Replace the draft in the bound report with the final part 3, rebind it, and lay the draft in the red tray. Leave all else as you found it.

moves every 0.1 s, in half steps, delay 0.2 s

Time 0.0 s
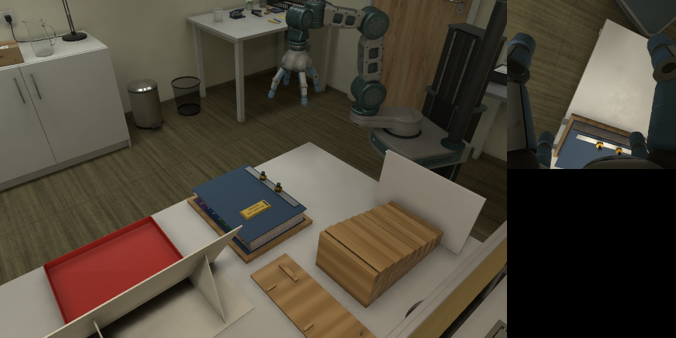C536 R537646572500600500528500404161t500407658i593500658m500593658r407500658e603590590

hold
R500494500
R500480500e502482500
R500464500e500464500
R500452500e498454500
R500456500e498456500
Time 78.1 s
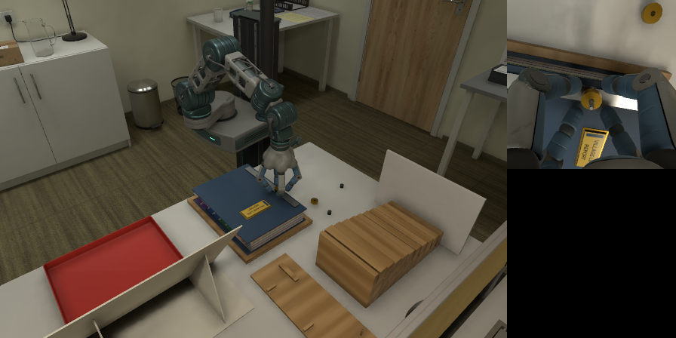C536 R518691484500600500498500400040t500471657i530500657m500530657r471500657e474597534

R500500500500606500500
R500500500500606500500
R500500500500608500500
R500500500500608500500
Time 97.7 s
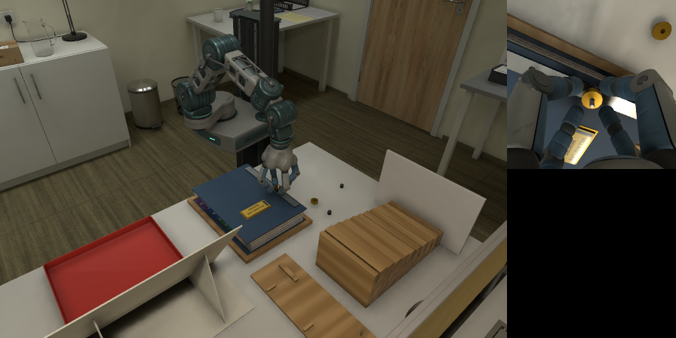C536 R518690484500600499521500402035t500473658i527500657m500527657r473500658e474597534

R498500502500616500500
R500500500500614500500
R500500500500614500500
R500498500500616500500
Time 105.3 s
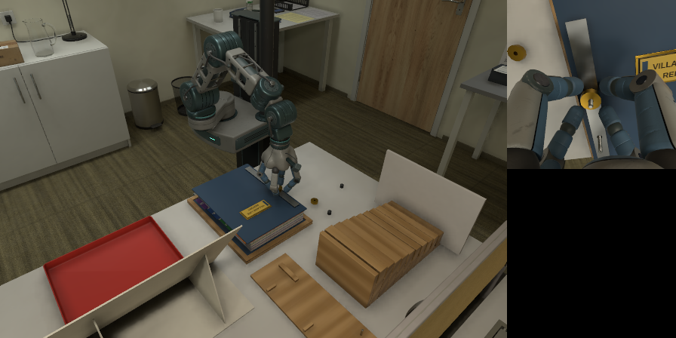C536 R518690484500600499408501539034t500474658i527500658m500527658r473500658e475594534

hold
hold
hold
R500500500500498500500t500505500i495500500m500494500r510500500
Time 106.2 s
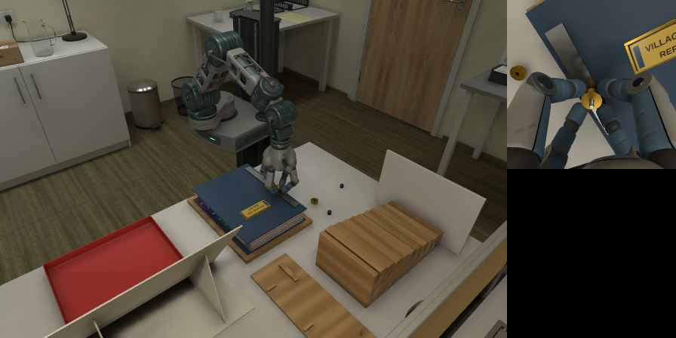C536 R518690484500600500417500556025t500478658i523500658m500522658r480500658e476594534

R500498500500394500500t500507496i489500494m500487493r515500494
R500498502500386500500t500512493i482500489m500480488r523500489
R500498500500384500500t500514492i479500488m500478487r523500487
R500496500500384500500t500513493
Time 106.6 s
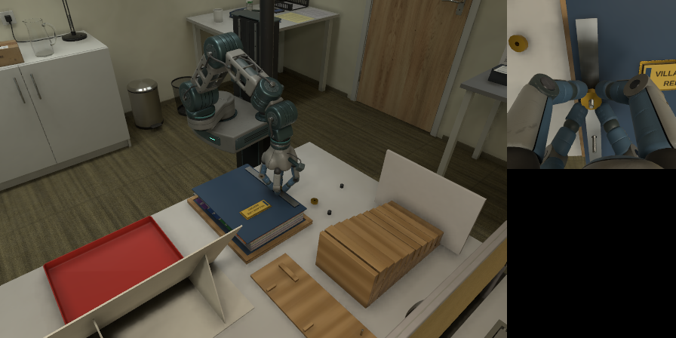C536 R518690484500600500400500508021t500480657i520500657m500520657r481500658e475595534

R500496500500384500500m500479488
R500496500500384498500t500512494r522500488
R500496500500384498500
R500496500500384500500e494508501
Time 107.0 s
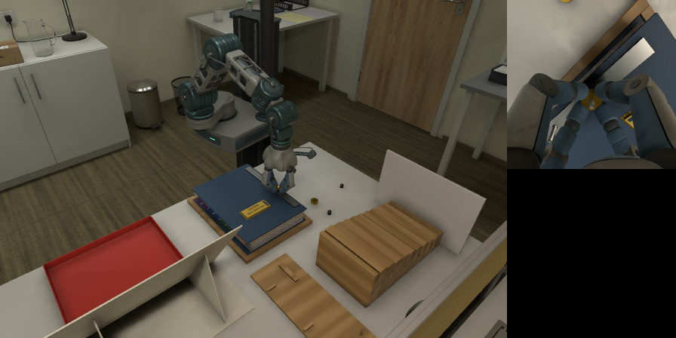C536 R518690484499600500427500431018t500481656i519500657m500519657r482500657e475596534

R500494500500386500500
R500494500500386500500
R500494500500384500500
R500494500500384500500
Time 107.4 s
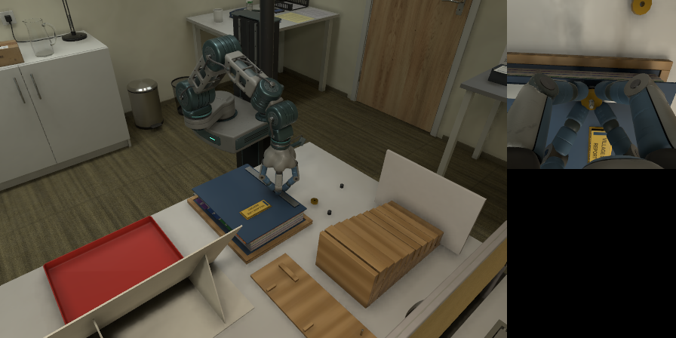C536 R518690484500600500502500400019t500481656i519500657m500519657r482500657e474597534

R500494500500384500500
R500494500500384500500
R500494500500384500500
R500494500500386500500
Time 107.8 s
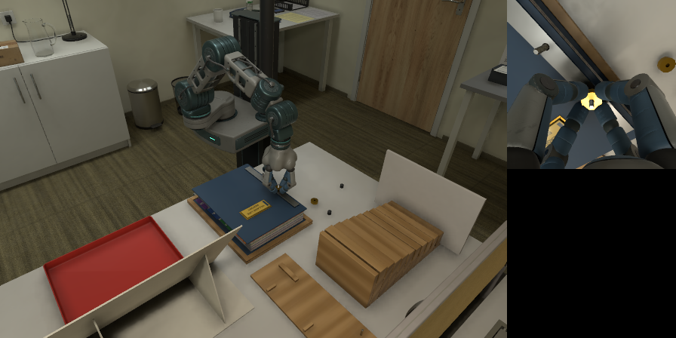C536 R518690484500600500576500435019t500481656i519500657m500519657r482500657e473598534

R500494500500386500500
R500494500500384500500e496508501
R500494500500384500500
R500492500500384500500
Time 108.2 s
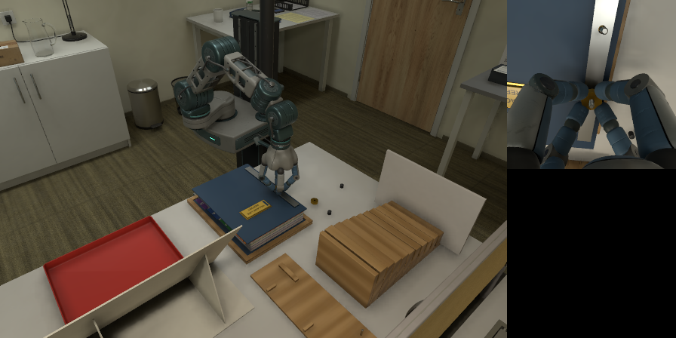C536 R518690484500600500599500512019t500481656i519500657m500519657r482500657e473598534

R500494500500384500500
R500494500500384500500
R500494500500386500500
R500494500500386500500
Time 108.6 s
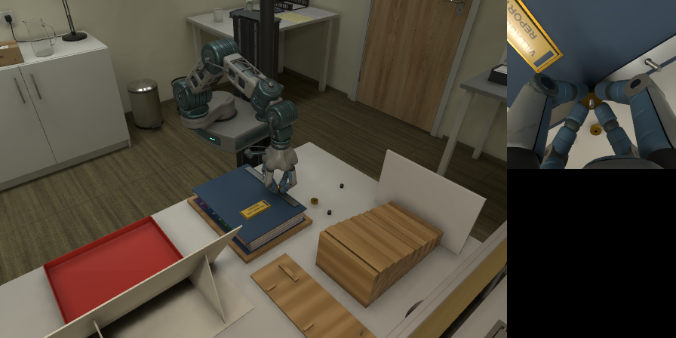C536 R518690484500600500557500582019t500481656i519500657m500519657r482500657e473600534

R500494500500384498500
R500494500500392498500
R500494500500430500500
hold
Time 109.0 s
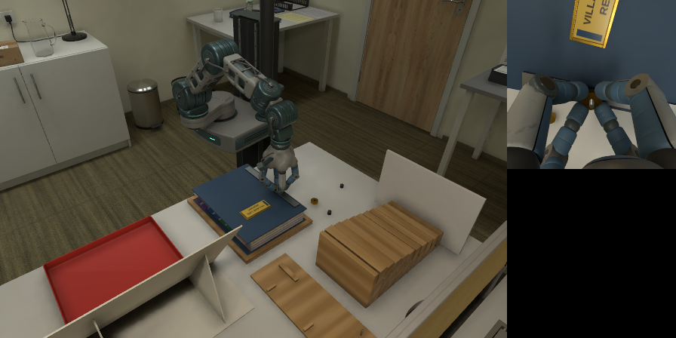C536 R518690484500600500478500598019t500482656i519500657m500519657r482500657e472600534

hold
hold
R500500500500500500500
hold
hold
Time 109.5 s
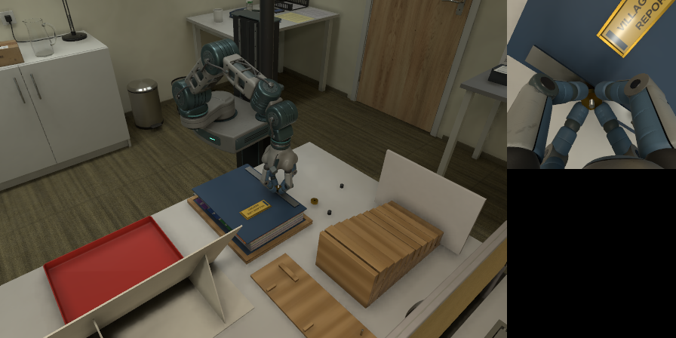C536 R518690484500600501449499586018t500482656i519500657m500519657r482500657e472600534

hold
Rt500511494m501479488r523500487
R500500500
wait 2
Rt500508496i486500493m501485492r516500491
Rt500502499i496500498m500495498r505500498
Rt500499500i501500500m500501500r499500500
Rt500497500i503500500m500503500r497500500
Rt500495500i505500500m500506500r494500500
Rt500491501i508500500m500508500r491500500
Rt500494501
Rm500504500r496500500
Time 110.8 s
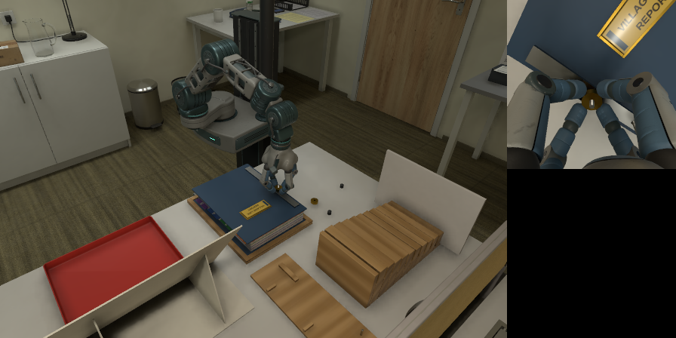C536 R518690484500600501449499586030t500476656i524500657m500524657r476500657e473600534

hold
hold
R498496500498544500500t500499500
R498494500498590500500
R498496500498610500500
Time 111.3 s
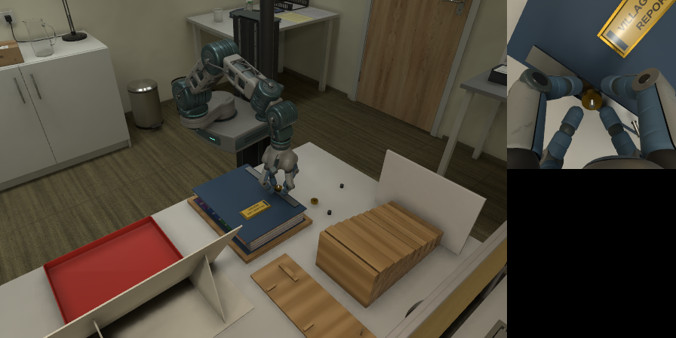C536 R518690484500600501452499588037t500472657i529500657m500528657r472500658e473600534

R498498500500610500500
R500498502500610498500
R500500500500612498500
R500500500500612500500
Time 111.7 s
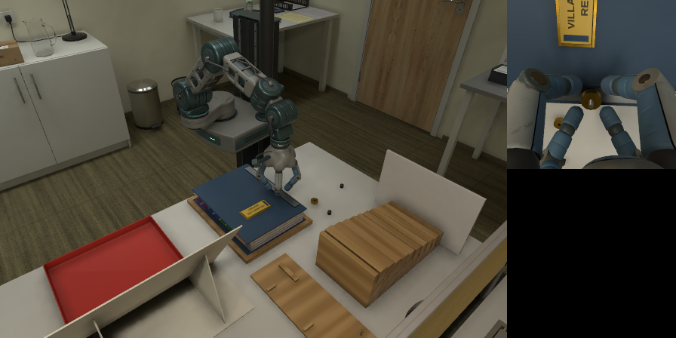C536 R518689484500600500518500598038t500471657i529500657m500528657r472500658e473599534

R500500500500610500500
R500500502500610500500
R498500500502610500500
R500500500502610500500
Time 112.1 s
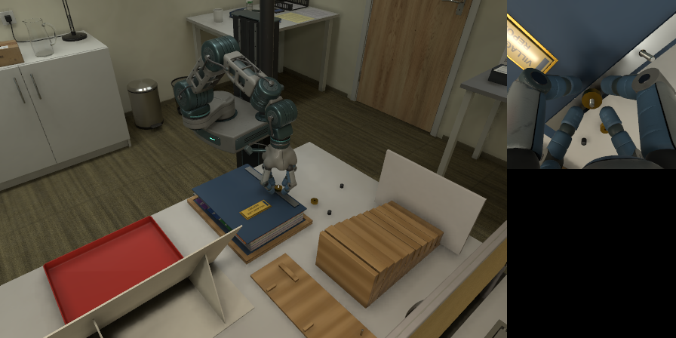C536 R518689484500600499583500556038t500471657i529500657m500528657r472500658e473598535

R502500500500610500500e498500502
R500498500500612500500
R498500500500612498500
R500500500500610498500
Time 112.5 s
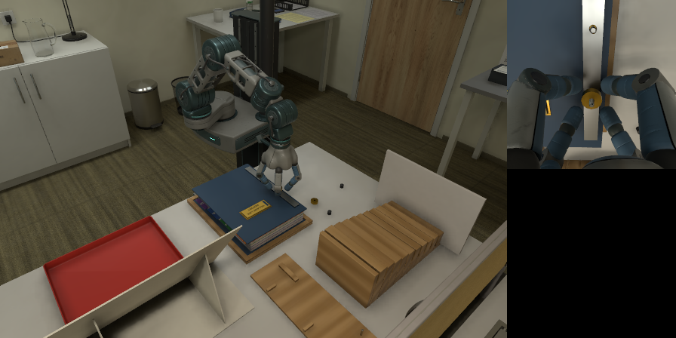C536 R518689484500600499598500479038t500471657i529500657m500528657r472500658e474597534

R500500500500610500500
R500500500500610500500
R500500500500610500500
R498498500500612498500
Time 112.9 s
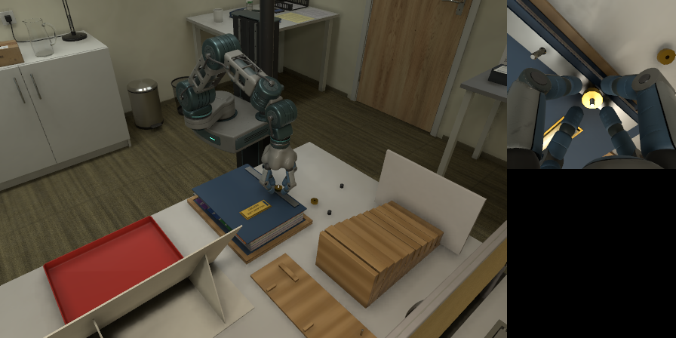C536 R518689484500600499553500415038t500471657i529500657m500528657r472500658e474596534

R500498500500604498500t500505500i495500500m500495500r506500500
R500500500500564500500t500511500i489500500m500489500r512500500
Rt500511500i489500500m500489500r511500500
Rt500502499i497500499m500496499r504500498
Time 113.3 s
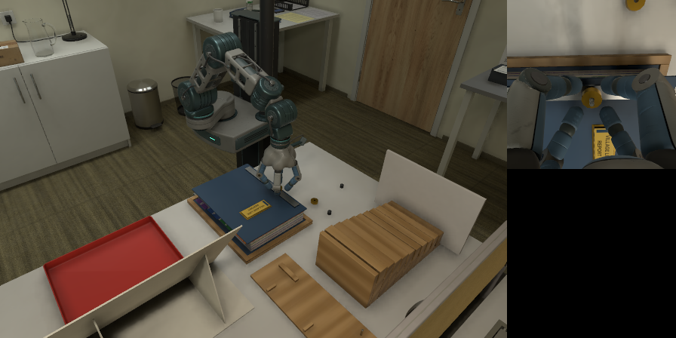C536 R518689484500600499477499403037t500472657i528500657m500528657r472500658e474595534

R500498500500496500500t500505497i491500496m500491496r510500495
R500500500t500510494i484500491m500485491r516500490
R500498500500490498500t500512494i481500490m500482490r519500490
R500498500500456498500
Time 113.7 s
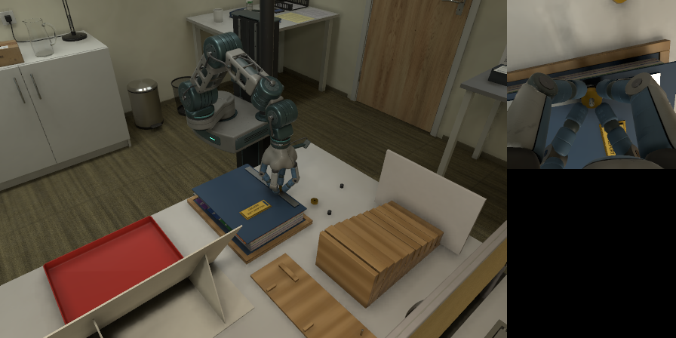C536 R518689484500600500469500405021t500480656i520500657m500519657r481500657e475595534

R500498500500420500500t500511495
R500496500500400502500i481500490m500482491r519500490e494510501
R500496500500392500500t500512494m500482490
R500496502500388500500i481500489
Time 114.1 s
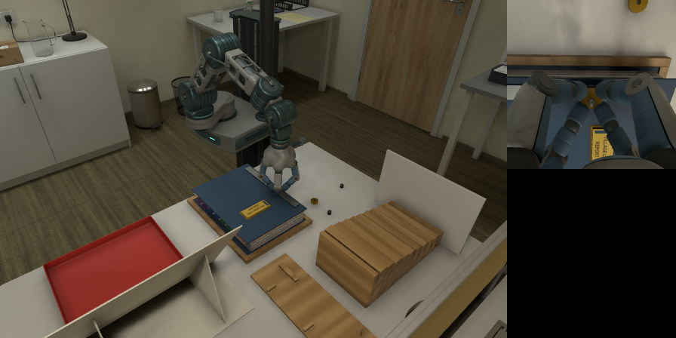C536 R518689484500600500498500400019t500481656i519500656m500518656r482500656e474595534

R500496502500388500500
R500498500500390500500
R498500500500390500500
R498500500498390502500
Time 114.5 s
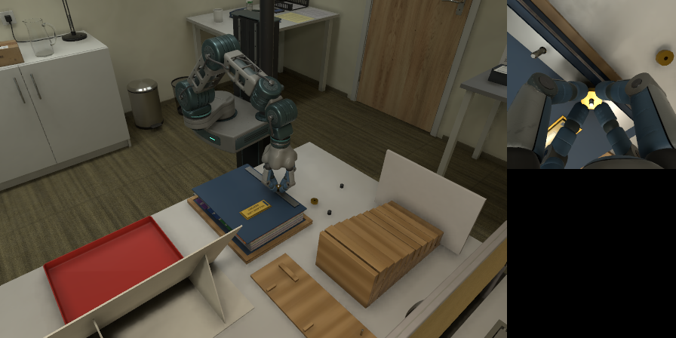C536 R518689484500600500570500428019t500481656i519500656m500518656r482500656e473597534

R500500502498388502500
R500498500500388500500
R498498500500390500500
R498498500500390500500
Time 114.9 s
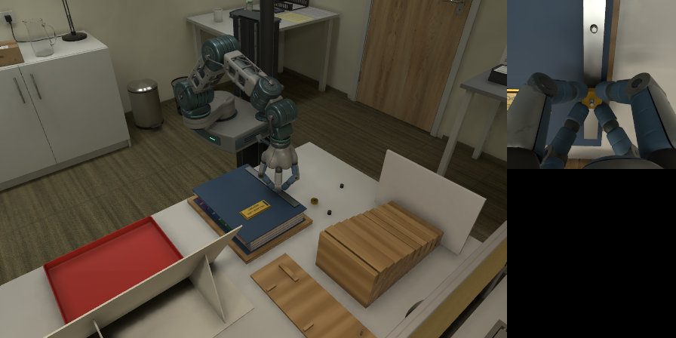C536 R518689484500600499600500500019t500481656i519500656m500518656r482500656e473597534

R498498500500390502500
R500498500500390502500
R500498500500390500500
R498500500500388500500
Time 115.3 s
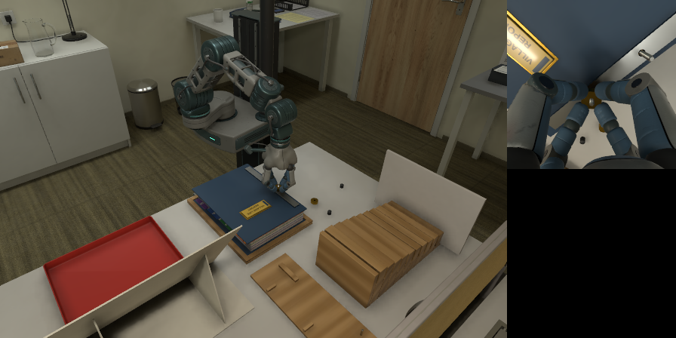C536 R518689484500600500569500572019t500481656i519500656m500518656r482500656e473598534

R498500500498388500500
R498500500498390500500e493508505
R498500500500398500500
R498500500500434500500
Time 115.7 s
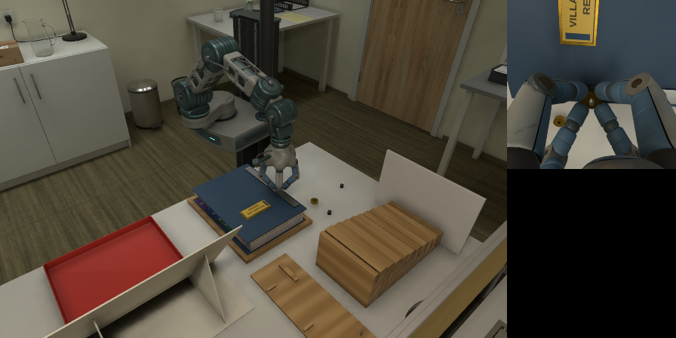C536 R518689484500600500496500600019t500481656i519500656m500518656r482500656e473598534

R500500500500474500500
Ri481499490r520499490
Ri481499490r519499490
Ri481499490r520499490
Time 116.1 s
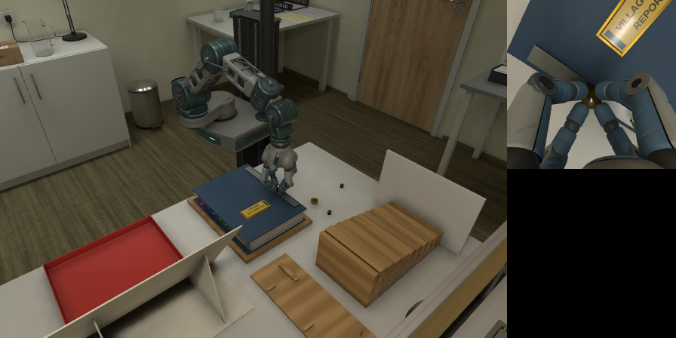C536 R518689484500600500449500586019t500481656i519500656m500518656r482500656e472599535

R500498500i481499490r520499489
R500496500i481499490r520499489
R500494500t500511495i481499490r520499489
R498490500i481499489r520499489
